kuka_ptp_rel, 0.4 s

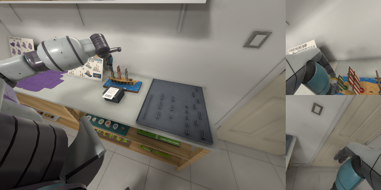R joints 111 55 -45 121 -109 106 -127, 648 -247 417, 0 0 -100, 100 0 0, 119, tips 21 -14 152, 30 130 154, 6 130 155. L joints 141 109 -106 119 43 -86 78, 488 744 183, 6 10 -99, -39 -92 -12, 9, tips 21 -37 154, 24 -78 155, 9 -54 93. Torso joints 397. Base. Head 48 44. Camera 205 61 551, 49 53 -69, 74 -68 0

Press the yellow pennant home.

R: PTP_REL {A1 0.01, A2 -0.08, A3 -0.04, A4 -0.05, A5 -0.05, A6 0.02, A7 0.00}
L: PTP_REL {A1 -1.04, A2 -0.37, A3 -0.54, A4 -0.06, A5 -0.62, A6 0.24, A7 1.72}
L: GRIP(8.9)
